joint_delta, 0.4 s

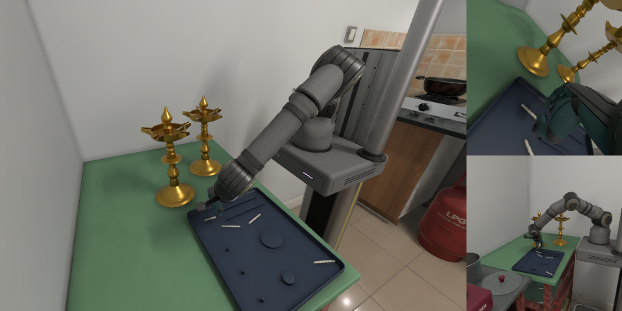R joints -47 58 -34 90 -4 58 122, 475 61 26, 0 0 -100, -11 -99 0, 6, tips 15 26 90, 15 53 91, 5 37 63. Torso joints 576. Base. Camera 664 483 467, -44 -76 -48, -88 48 4

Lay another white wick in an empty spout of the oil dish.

R528548514450503484486501t500500500i499500500m500500500 B500500500
